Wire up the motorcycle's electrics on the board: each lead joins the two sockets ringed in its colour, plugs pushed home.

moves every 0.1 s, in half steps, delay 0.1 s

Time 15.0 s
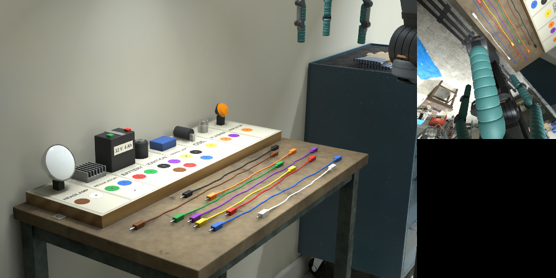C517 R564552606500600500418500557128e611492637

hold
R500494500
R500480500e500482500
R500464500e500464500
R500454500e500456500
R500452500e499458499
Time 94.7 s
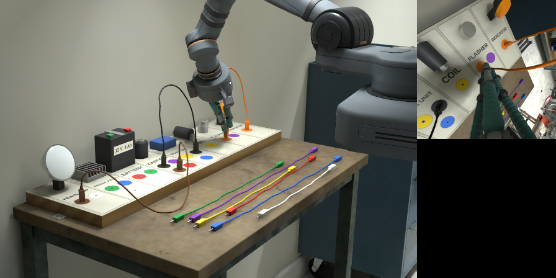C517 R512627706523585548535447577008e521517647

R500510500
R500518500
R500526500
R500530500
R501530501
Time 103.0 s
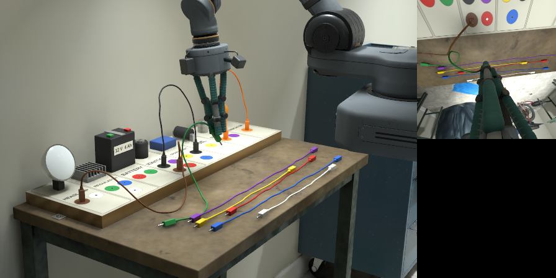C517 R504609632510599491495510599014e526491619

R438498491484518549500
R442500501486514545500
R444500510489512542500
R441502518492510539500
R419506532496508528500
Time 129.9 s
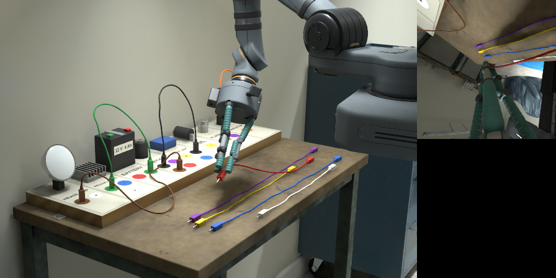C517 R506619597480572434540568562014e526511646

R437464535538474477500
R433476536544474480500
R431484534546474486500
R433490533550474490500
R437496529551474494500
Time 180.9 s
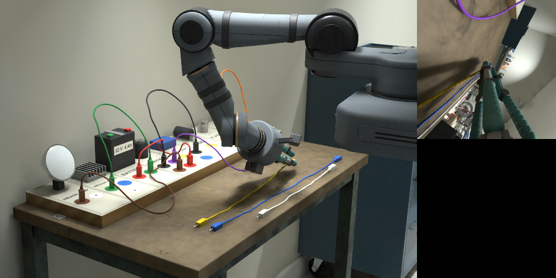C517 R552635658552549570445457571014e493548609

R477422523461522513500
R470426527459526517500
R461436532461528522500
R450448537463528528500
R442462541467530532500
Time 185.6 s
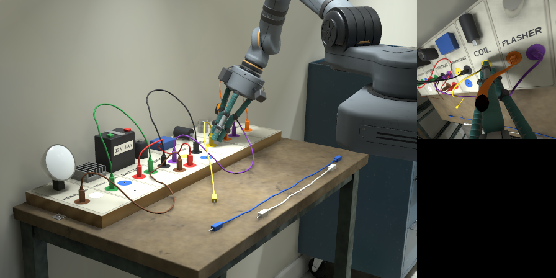C517 R506632693454588489520523595014e551519671

R500508500
R501498499500500494510
R501498499499500496508
hold
hold
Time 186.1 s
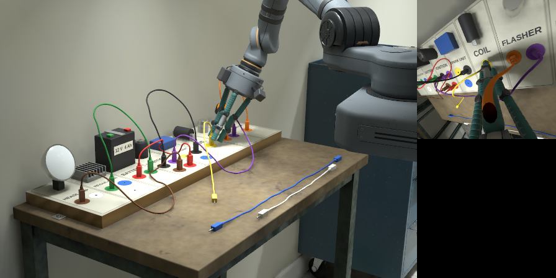C517 R506632693456589488520523595022e551518670

hold
R499500501
hold
hold
hold
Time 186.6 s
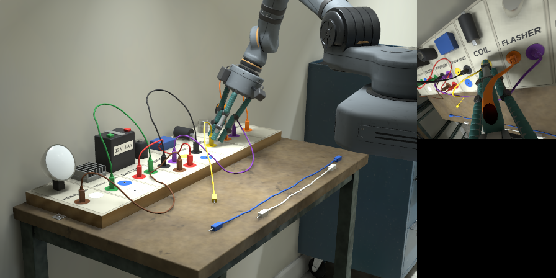C517 R506631693456589488520523595022e550518670

R504474502
R511444503500498500500
R518412505495494497500
R521394500483488493500
R521392487477484489500
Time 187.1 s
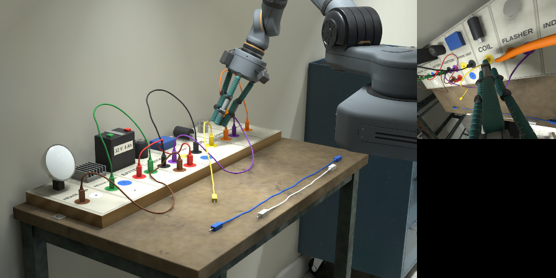C517 R508617694458589485518525595022e553511667

R518400466471480486500
R503434428470480484500
R486474397470480484500
R476504380470478484500
R474522381468478485500
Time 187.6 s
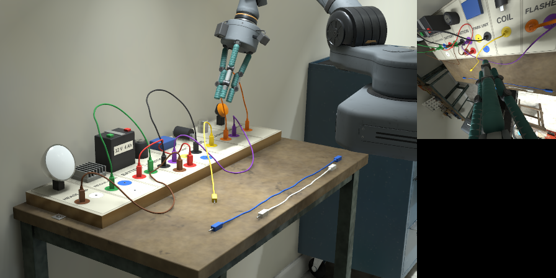C517 R509600677474586457506546588022e552506664

R475534385468478485500
R477544390468478485500
R479552393471478486500
R482558398474480486500
R488556411481488490500
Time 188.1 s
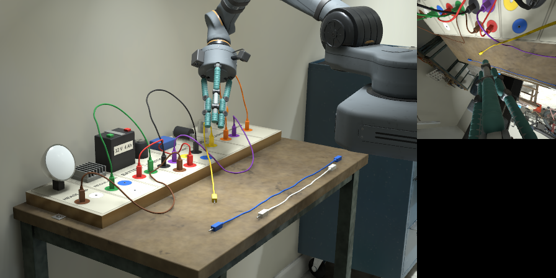C517 R503611647497573432498568573022e535519662

R494554425489494497500
R500542443497498500500
R501532459
R500518479
R500506494500500500500
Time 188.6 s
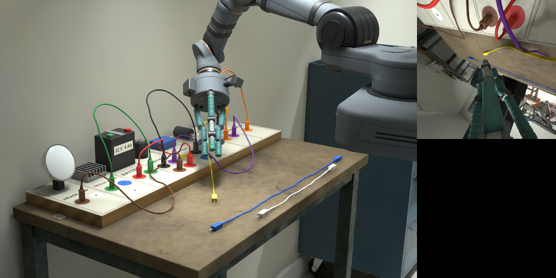C517 R502623630503568426497574567022e526528658

hold
hold
R502512482497502500500
R504526459494502500500
R505538445492502500500
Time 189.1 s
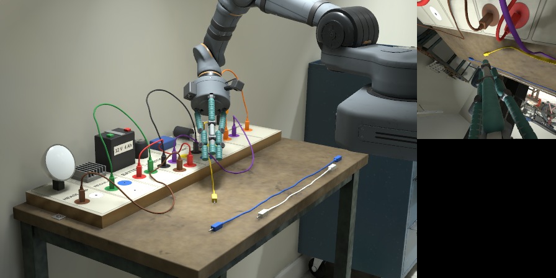C517 R502625628503566425498575566022e525529657

R505544442490504501500
R504546448492504500500
R504546456494504500500
R502542469497502500500
R503536479
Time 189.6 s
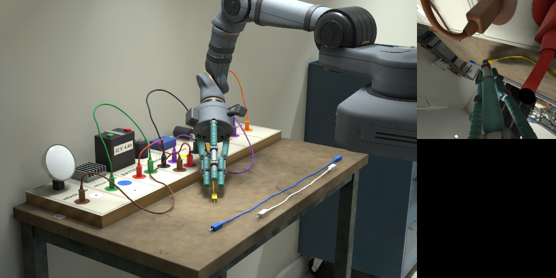C517 R503637614501561420500580561022e520538656

R501524489
R500514494501500501477
hold
hold
hold
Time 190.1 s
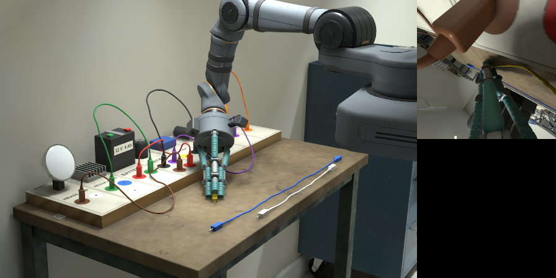C517 R503641612500561420499580561015e519543655

R499500499
hold
hold
hold
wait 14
R501478501501500499500
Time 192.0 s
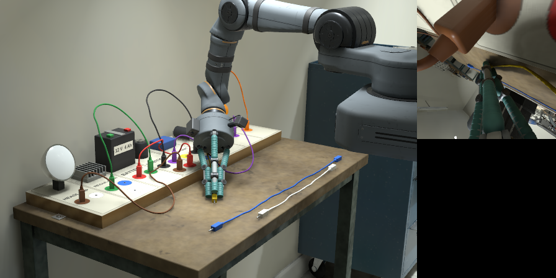C517 R503641612500561421499579561014e519542655

R501454504503500497500
R505432514512500487500
R507422526523498477500
R510422542533496474500
R511428552538494474500
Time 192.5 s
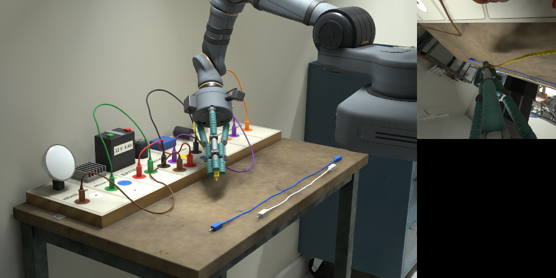C517 R504626616507570429507570571014e520526651

R514442560544492477500
R515454567549488480500
R512466570552488486500
R506476567553488493500
R498484564554488497500
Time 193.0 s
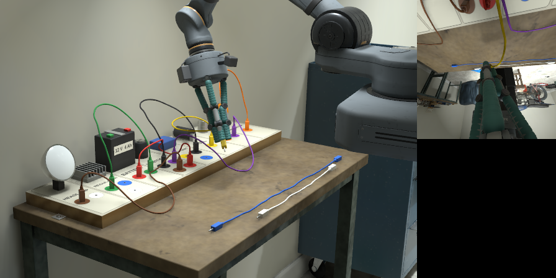C517 R508613633524591466510533594014e523504637

R490488557555488502500
R480492553556490506500
R475494547556492509500
R469496541556494512500
R467498535554494513500
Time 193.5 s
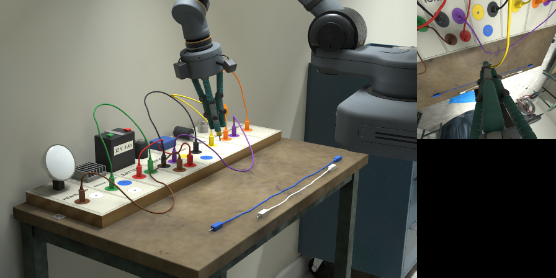C517 R504610647521597515503484599014e523494621

R466502528553494514500
R463504528553496517500
R448508538544498517500
R438514550535498515500
R442528555519500510500
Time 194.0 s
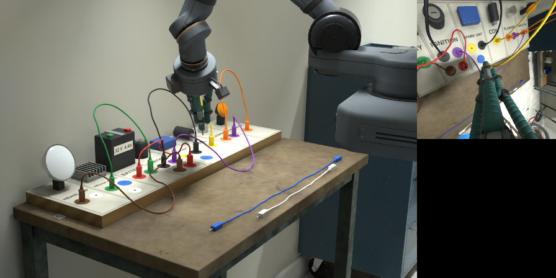C517 R494611656508583555505444583014e516497609

R452538545
R473538530
R488534511
R497520500
R500508500
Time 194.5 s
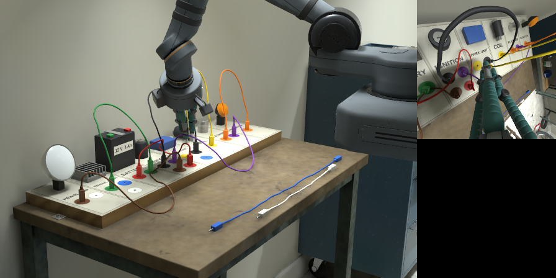C517 R486620664506580560507440580014e507508613

hold
hold
hold
hold
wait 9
R499508499501500499500
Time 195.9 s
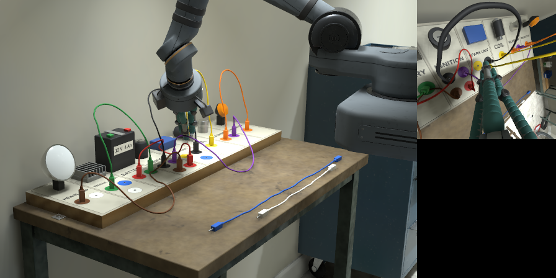C517 R486620664505580560507440580014e507509613

R497518497503498497500
R497524497
R497524500
R501524501
R500520500
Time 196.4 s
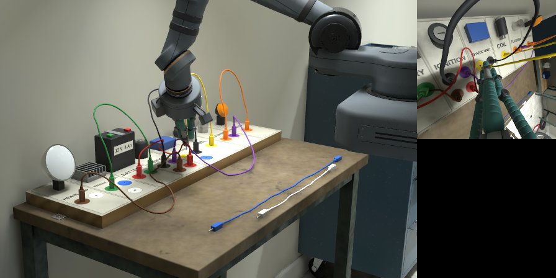C517 R485625664506579561506439579014e504513613

R500516500
R499512499
R500512500
R500512500
R500510500
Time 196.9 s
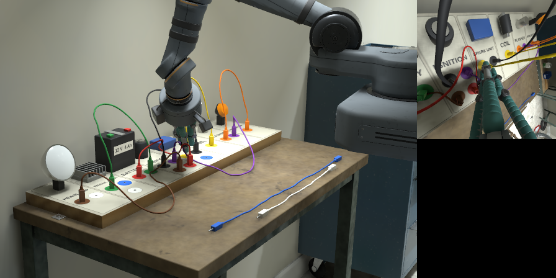C517 R485629664506579561506439579014e503517613

hold
hold
hold
hold
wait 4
R501510499496500498500
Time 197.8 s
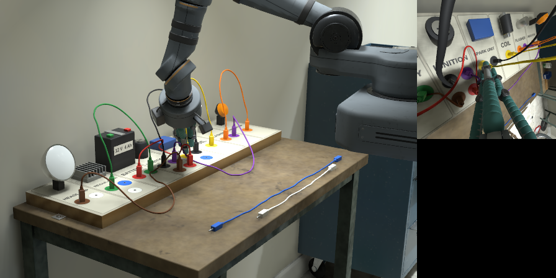C517 R485630664506579561506438579014e502517613

R501516499
R501522499
R501522499497502500500
R503526500
R503530503
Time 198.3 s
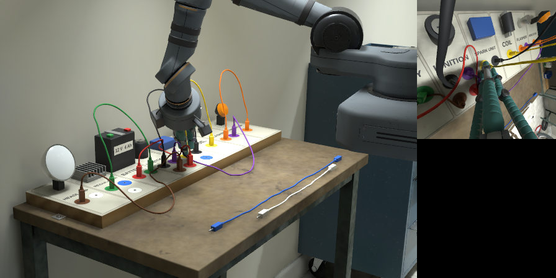C517 R485631664506579561507438578014e502519613

hold
R503522503
R503510503
R501498501495498497510
R501496501496500498509
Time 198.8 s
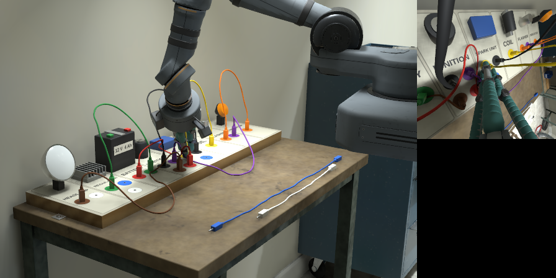C517 R485632664506579561506439579014e501520613

R503498500
hold
hold
hold
R499494501500500500497
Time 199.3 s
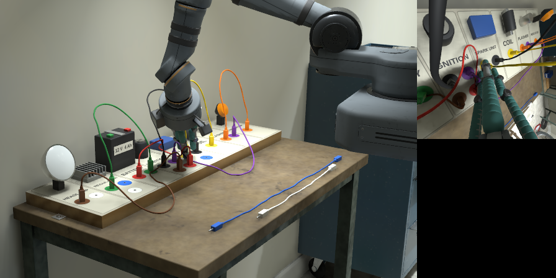C517 R485632664506580560506440580023e502518614

R500486503
R500482506
R500482508
R498486510
R500492508500500500480
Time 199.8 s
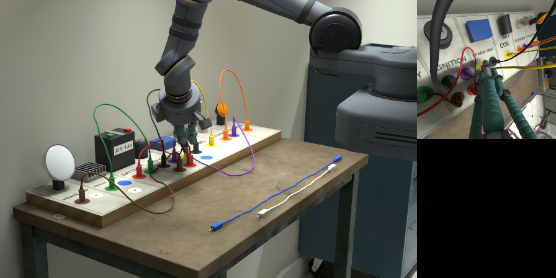C517 R485628665506580559506440580020e504516614

hold
R501502501
hold
hold
hold
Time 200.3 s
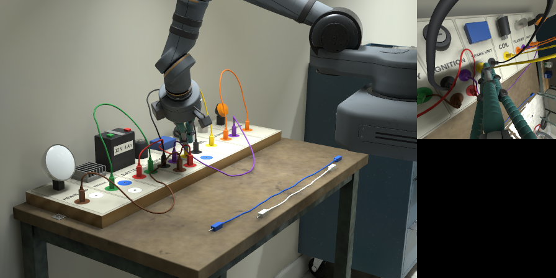C517 R485627666506580560506440580006e504515615

R500504500
R500510500
R500518500
R500526500
R500534500
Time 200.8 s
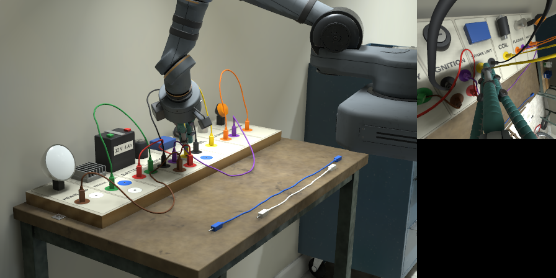C517 R485628666506579561507439579006e504516615

R500532503
R500532503
hold
R500530503
R500516503
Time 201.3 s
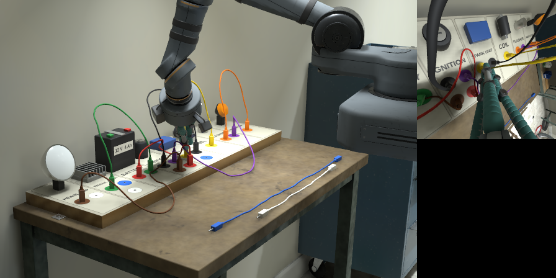C517 R485629666506578562507438578006e503518614

R500504503
R500500503
hold
hold
R500500500500500500517
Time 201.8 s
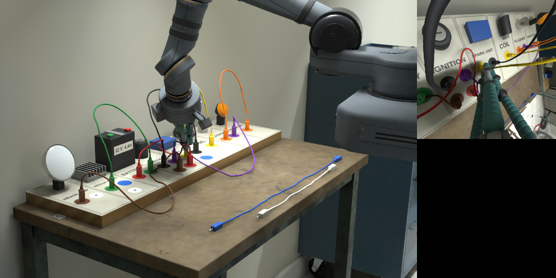C517 R485628666506580559506440580006e504516615

R499502501
hold
hold
hold
hold
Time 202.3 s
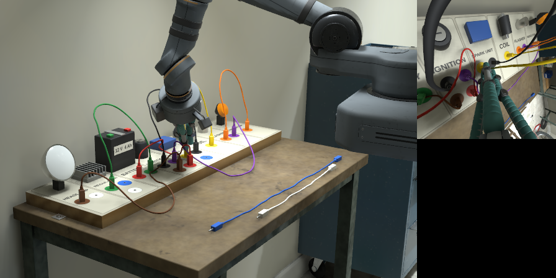C517 R485628666506580559506440580012e504516615

hold
R501502501
hold
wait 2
R500502503
R501498501
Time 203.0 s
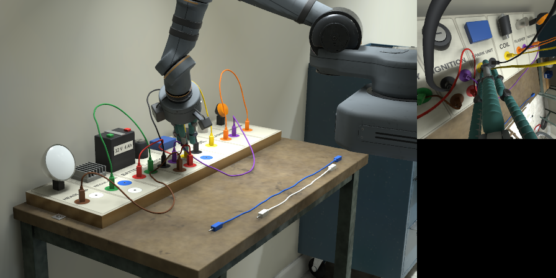C517 R485628666506580559506440580022e504516615

R500476494
R498450486499500499500
R499422474487502498500
R503406465475506496500
R512412462462510496500
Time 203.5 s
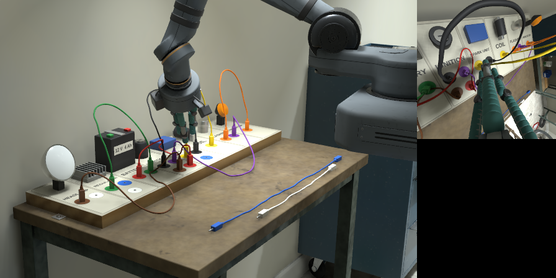C517 R485619663507582557506443582023e508507613

R522428459452512497500
R535450452448514498500
R547466447446516500500
R557482444446520503500
R564492443449520506500
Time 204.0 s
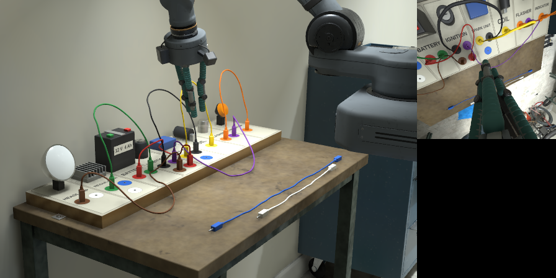C517 R493601651512598518515480597023e524492618

R568500444450522507500
R570506443449524508500
R570514443450524513500
R571518445452524516500
R571524445454522517500
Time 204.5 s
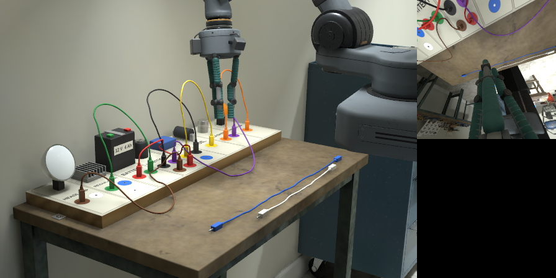C517 R510602636503596472534525591023e539488631

R571528445455522519500
R568536447458522522500
R564542448460522525500
R561548445462520529500
R555552448463518530500
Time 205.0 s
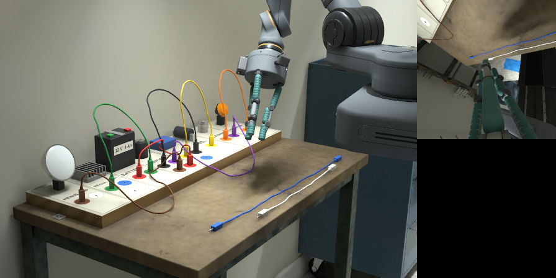C517 R528610621477576440541564565023e552497655

R548560446467516532500
R539568444471512531500
R523570442482506522500
R509566447492502509500
R495554456
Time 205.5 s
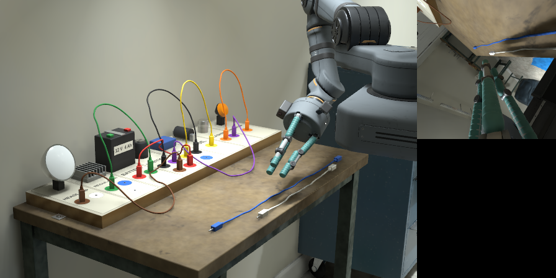C517 R540627607451546426526589538023e572540684

R490540468
R495522486
hold
R501500501
hold
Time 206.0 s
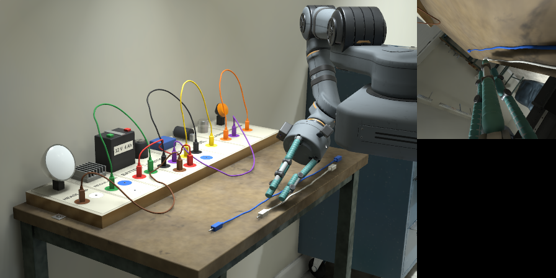C517 R538637600450545426526589538023e571552684

R497500497
R490502485
R480506472
R474510462
R474514459
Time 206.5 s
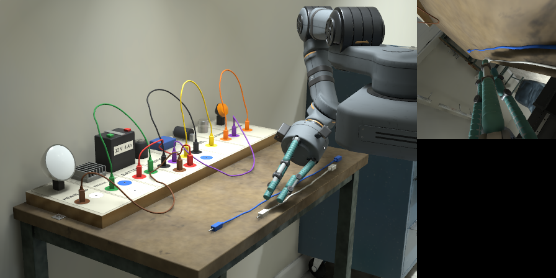C517 R536637597451546426526589538023e568553682

R481516469501500501500
R488518481
R495516491
R497512497500500500477
R499506499
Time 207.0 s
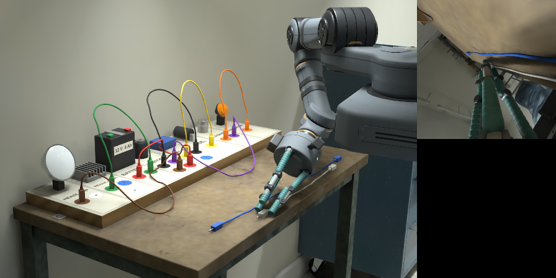C517 R532641590451546426525589538023e563560678

R496504498
R496502498
hold
hold
hold
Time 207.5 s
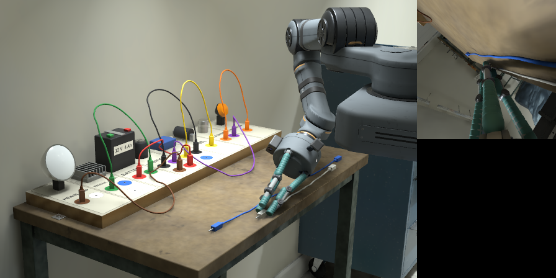C517 R531642589451546426525589538014e562561678

hold
hold
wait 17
R497478500
R491454502503498497500
R474434501509490492500
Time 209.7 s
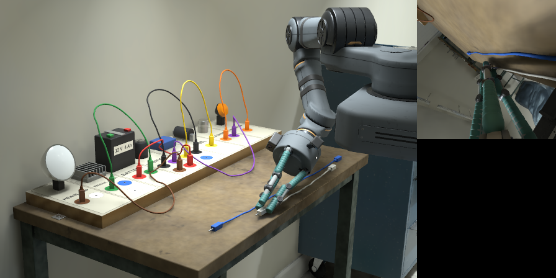C517 R531639590451546426525589539014e562559678

R456426499515482487500e383348435
R437432495522474483500e354322384
R427440493528470483500
R420448491531466486500
R415456492530466492500
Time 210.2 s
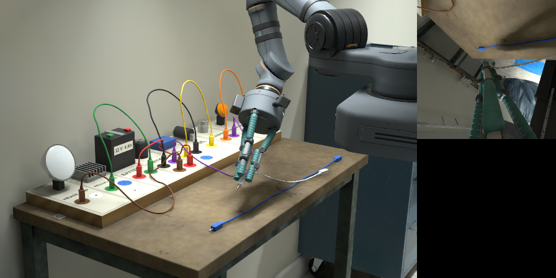C517 R517621589475567430527574561014e532518655

R413464492530464495500
R411472491533464498500
R411478491537464502500
R413482492539464505500
R417486494539464508500
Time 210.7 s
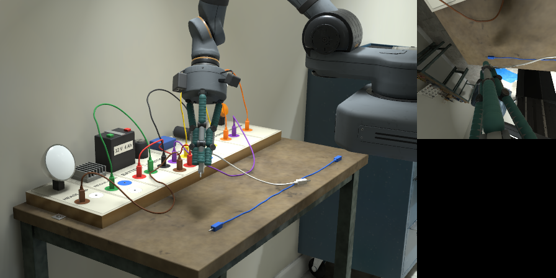C517 R494613587498587450504550587014e518497616

R421490495541466509500
R427494496540468512500
R431496497542468514500
R435498499543468515500
R439498501544472517500
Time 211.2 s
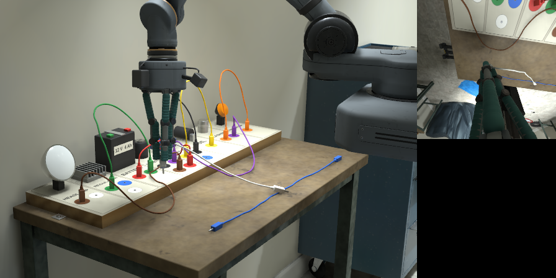C517 R473611586500599485471514595014e513494594

R445500504544474517500
R447500504547474517500
R449502506549476518500
R446504508547478520500
R428510519536484516500
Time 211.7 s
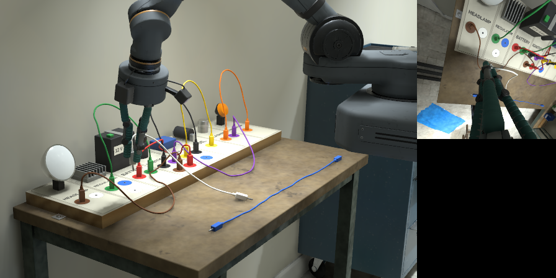C517 R458610587483596524451470582014e510496574

R412516530523490511500
R420530536512496505500
R440538532
R469540519
R492536509
